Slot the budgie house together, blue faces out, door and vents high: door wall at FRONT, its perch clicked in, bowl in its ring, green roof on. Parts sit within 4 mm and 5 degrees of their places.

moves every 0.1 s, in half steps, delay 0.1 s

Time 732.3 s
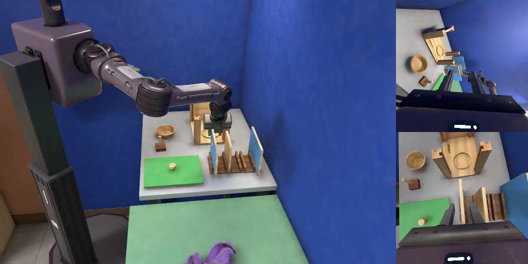C533 R522684529496588547600500507035e470601449 L433645595595529485525406475040e298657601

R496496499
hold
R496504499
R498522498
R498534500
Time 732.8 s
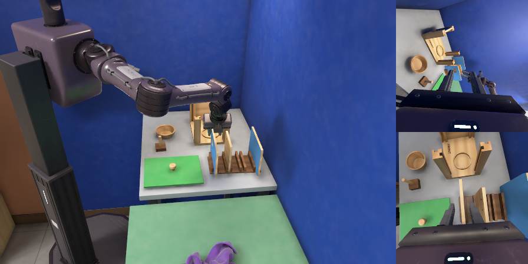C533 R522685529496588547600500507035e471601450 L433645595595529485525406475040e298657601

R498540500
R498540498
R496534499
R496524499
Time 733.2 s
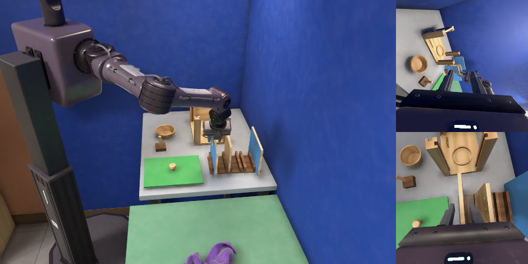C533 R522694529496588546600501507035e473600452 L433645595595529485525406475040e298657601

R496510499
hold
hold
R498498500500500498465
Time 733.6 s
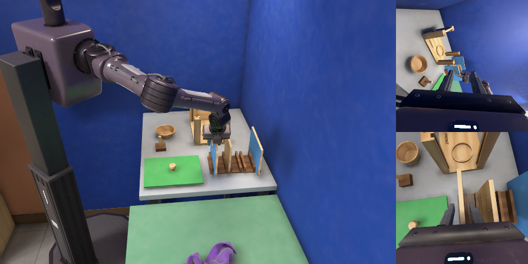C533 R522697529496588547600500507035e474599453 L433645595595529485525406475040e298657601

hold
hold
hold
hold
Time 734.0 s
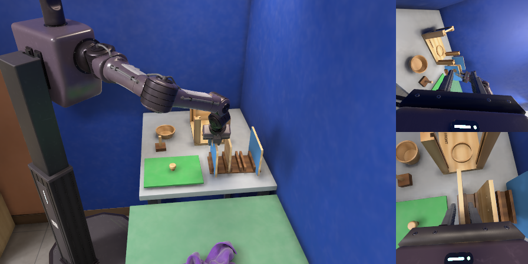C533 R522697529497589546600500507022e474599452 L433645595595529485525406475040e298657601

hold
hold
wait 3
R498476498
R496448499
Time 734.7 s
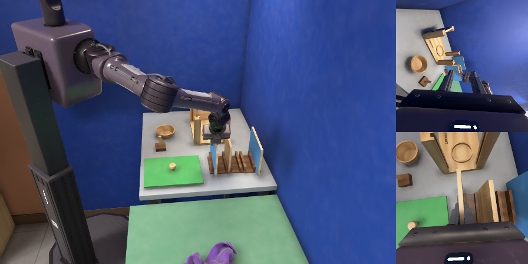C533 R522696529497589546600500507009e473600452 L433645595595529485525406475040e298657601

R496418501
R495396503
R493386514
R489388527
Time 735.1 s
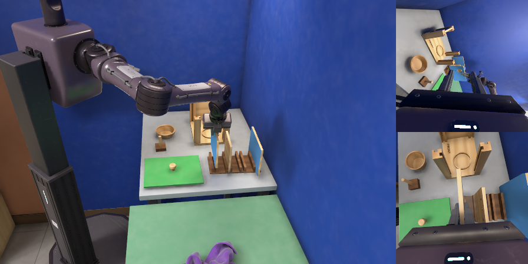C533 R522677529497589546600499507009e469600448 L433645595595529485525406475040e298657601

R484398548
R476412571500498502500
R468436589
R463460602502498500500
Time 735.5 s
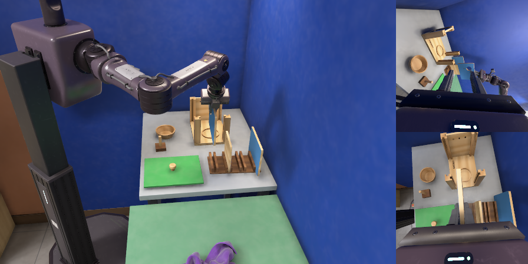C533 R518657542496588546600500508009e475597454 L433645595595529485525406475040e298657601

R462480608502498498500
R460492609500496500500
R460498609
R462500608e543478579
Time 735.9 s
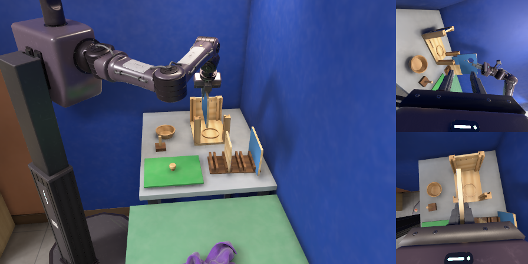C533 R509653566495588546600500510009e485593468 L433645595595529485525406475040e298657601

R463500606502498498500e538472584
R466498599e533476585
R470502580500498500500
R476508558
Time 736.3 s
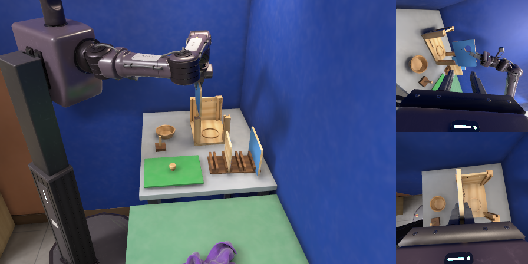C533 R503654587495588546599500511009e491589482 L433645595595529485525406475040e298657601

R485514534
R491518516
R495512503
hold
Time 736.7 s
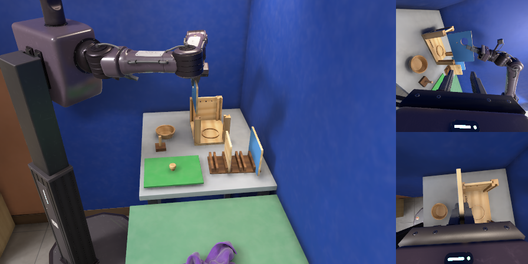C533 R499658596494589546599500512009e494589490 L433645595595529485525406475040e298657601

hold
hold
R498504500
R498510500500498498500
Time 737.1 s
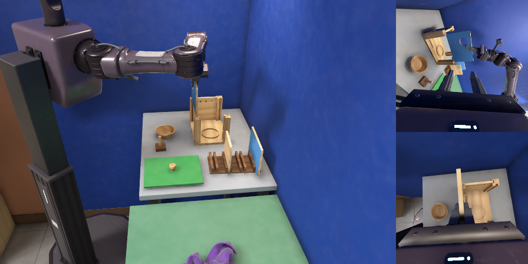C533 R499658596494588546599500512009e494589490 L433645595595529485525406475040e298657601

R498516498
R498518498
R496528499
R498540498502500500500
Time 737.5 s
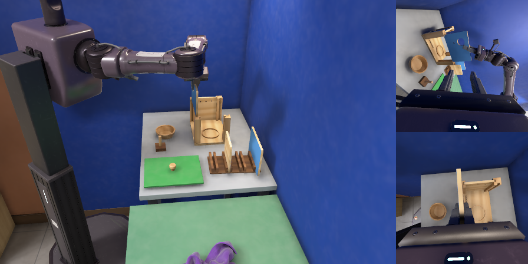C533 R499664596495589546599500512009e494590491 L433645595595529485525406475040e298657601

R498560498
R498578498
R498586498
R498584498
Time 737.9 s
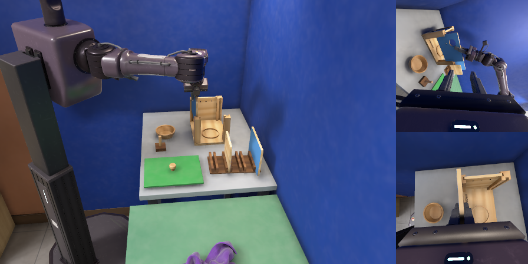C533 R499680596494588547599500513009e495596493 L433645595595529485525406475040e298657601

R498570498e503518522
R498554498e502512520
R498536498
R498522498500500500523
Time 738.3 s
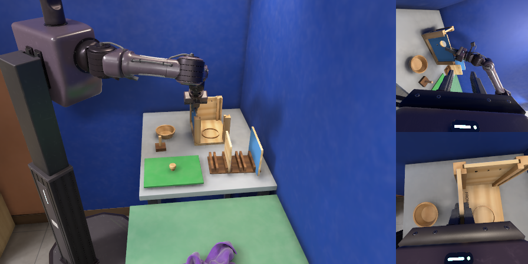C533 R499694596495588547599500512009e495599496 L433645595595529485525406475040e298657601

R498508498
R498500498
hold
hold
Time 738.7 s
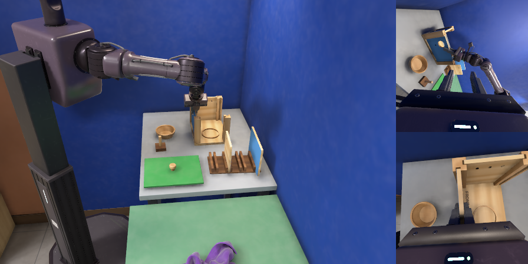C533 R499695596494588547599500512023e495600497 L433645595595529485525406475040e298657601

hold
hold
hold
R498478498
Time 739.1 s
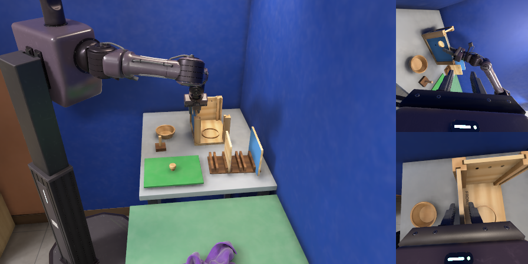C533 R499695596494588547599500513032e495600497 L433645595595529485525406475040e298657601

R500454498
R505430487
R512418469500500500503
R530438440500502500500
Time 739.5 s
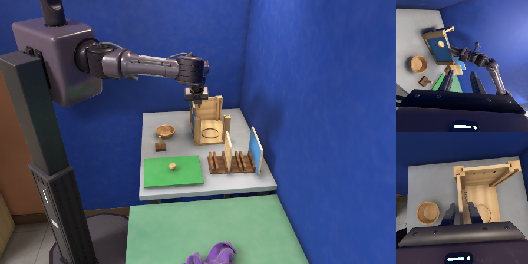C533 R501681593495588547599499512032e494596490 L433645595595529485525406475040e298657601

R545470415
R552490401498502500500
R554496400500502500500
R553498403500502500500
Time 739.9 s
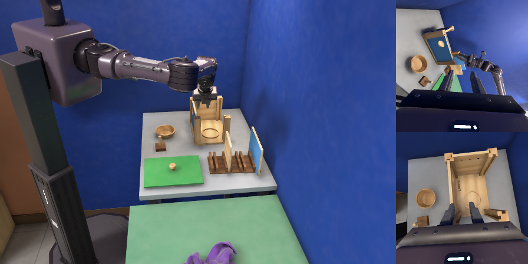C533 R513677573496588547599499511035e488595473 L433645595595529485525406475040e298657601

R553498403500502500500
R553498403500502500500
R553498403500502500500
R553500403498502500500
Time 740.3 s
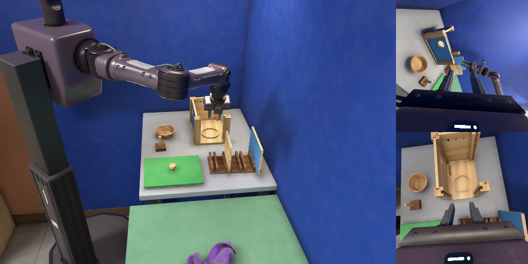C533 R524677554496588547600500509035e483596464 L433645595595529485525406475040e298657601

R551502405498504500500
R543508415
R534516431
R520524459
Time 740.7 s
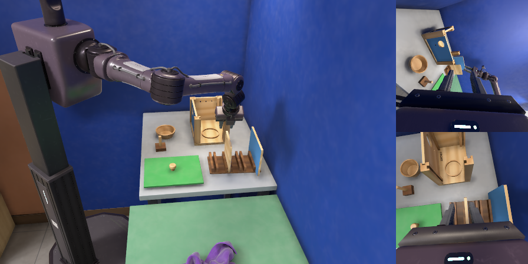C533 R535679534496588547600500508035e479596458 L433645595595529485525406475040e298657601

R507526484
R500516498
hold
hold
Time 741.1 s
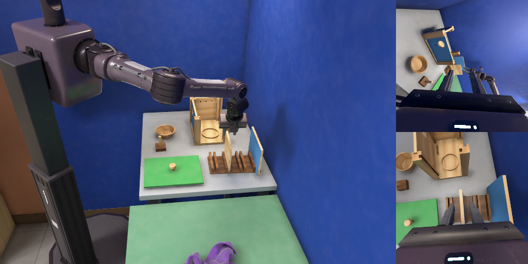C533 R538684530496588547600500508035e480596459 L433645595595529485525406475040e298657601

hold
R496514499
R496532499500502500500
R496542501
R498542500
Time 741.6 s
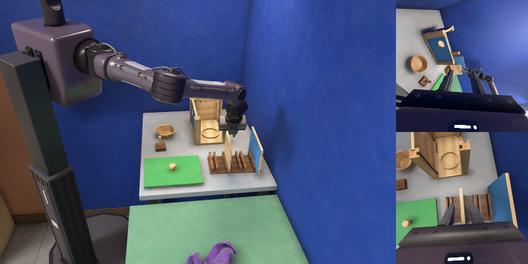C533 R537689530497588547600500507035e481597461 L433645595595529485525406475040e298657601

R498536498
R498526498
R496514499
R496502501
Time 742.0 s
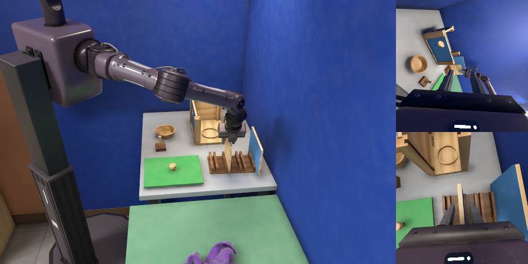C533 R537696530497588547600500507035e482597463 L433645595595529485525406475040e298657601

hold
R496498501502500500465
hold
R498498498
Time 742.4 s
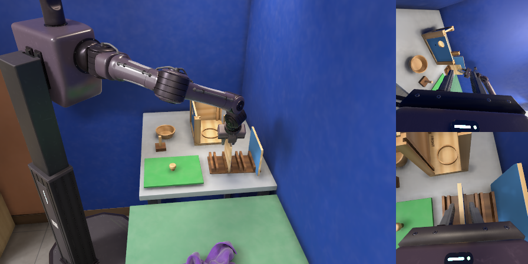C533 R537697530497588547600500507035e482597462 L433645595595529485525406475040e298657601

hold
hold
hold
hold
hold
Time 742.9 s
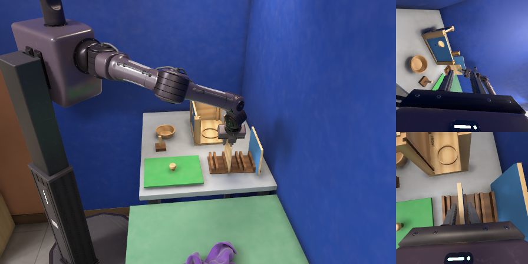C533 R537697530497588547600500507011e482597462 L433645595595529485525406475040e298657601

hold
hold
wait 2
R496476499
R496450499
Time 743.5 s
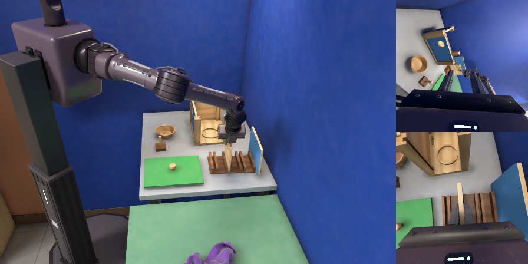C533 R537696530497588547600500507009e482597462 L433645595595529485525406475040e298657601

R496418501
R497396505500502500500
R495386513500512500500
R491388524500524500500
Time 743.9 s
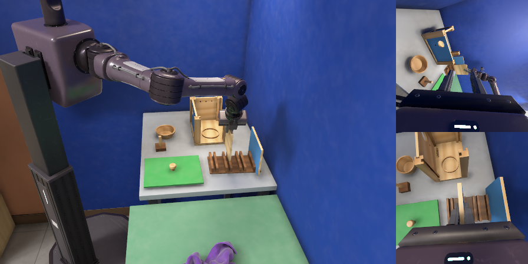C533 R537674531499588547600500502009e477595456 L433645595595529485525406475040e298657601

R488406537500538500500
R485428546500546500500
R484446548500550500500
R484462550500552500500
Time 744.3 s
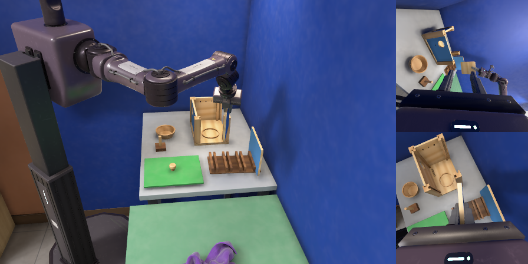C533 R535658541515588545595500469009e475595454 L433645595595529485525406475040e298657601

R486476548500552500500
R485482546500552500500
R483488547502552500500
R483492547502552500500
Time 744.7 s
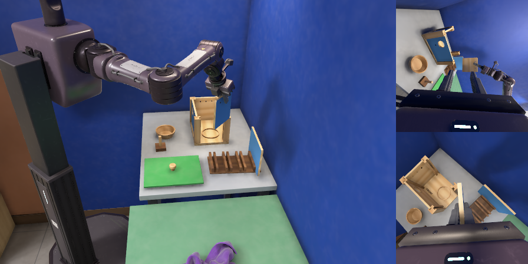C533 R532654550529588537579500438009e478595457 L433645595595529485525406475040e298657601

R481496545500552500500
R481500545498552500500e545488576 Le500500502
R481500545500552500500
R483498543500552498500
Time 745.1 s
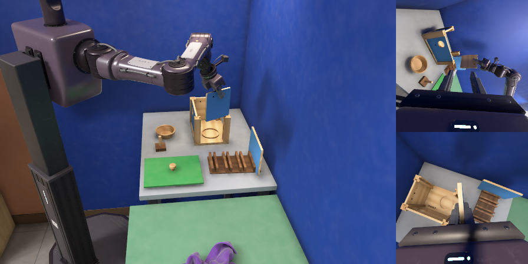C533 R528654562543588521544500410009e489592475 L433645595595529485525406475040e298656601

R480508541500548500500e533474599
R481510537500542500500e521454590
R488512521500530500500e510460565
R493516506500516500500e504480536
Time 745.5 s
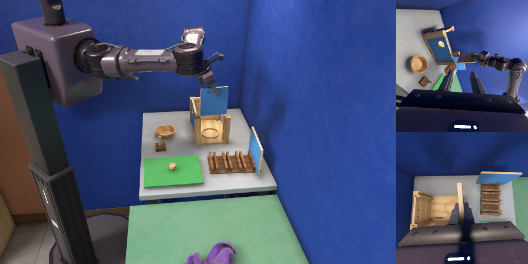C533 R526656569547588507517499401009e494587490 L433645595595529485525406475040e298656601

R494510499502506500500e501494516
R498502498e501502506
hold
hold
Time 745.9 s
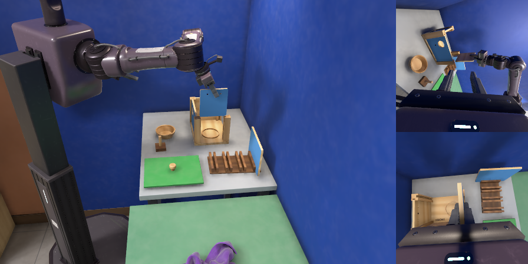C533 R525658570547588506512500401009e494585494 L433645595595529485525406475040e298657601

R496504501
R496512501e500498502
R496516499e500496502
R496518499502500500500e500494508
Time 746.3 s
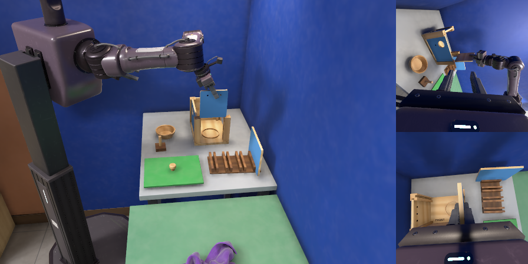C533 R525660570547588506512500401009e494585494 L433645595595529485525406475040e298656601

R495528497
R498538498
R498560500
R498578500
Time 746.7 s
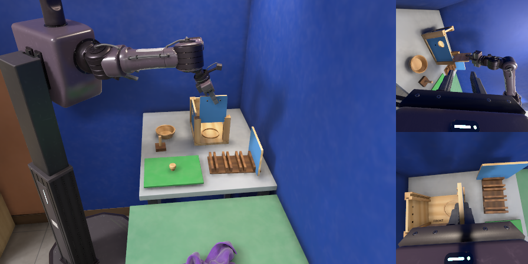C533 R525669570547588506512501401009e494585495 L433645595595529485525406475040e298657601

R498586498
R498584498
R498570498
R498554498
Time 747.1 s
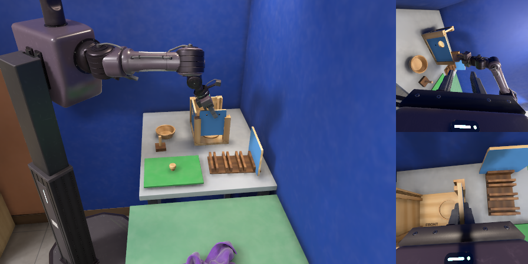C533 R525689570547588506512500401009e495593499 L433645595595529485525406475040e298657601

R498536498
R498522498500500500523
R498510498
hold
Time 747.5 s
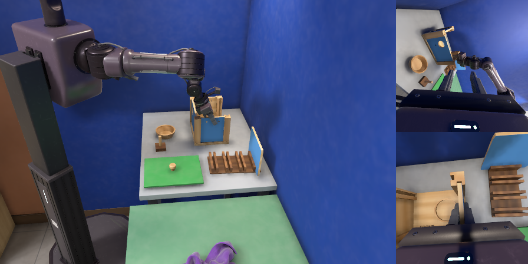C533 R525695570547588506512500401009e495595501 L433645595595529485525406475040e298657601

hold
R498498500
hold
hold
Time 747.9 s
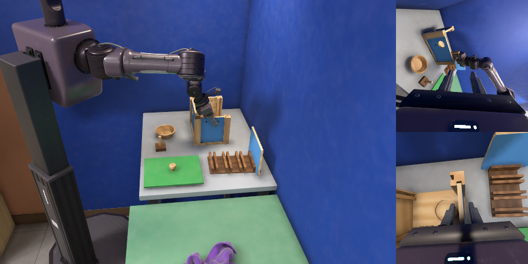C533 R525696570547588506512500401032e495595501 L433645595595529485525406475040e298657601

hold
hold
hold
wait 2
R498494498
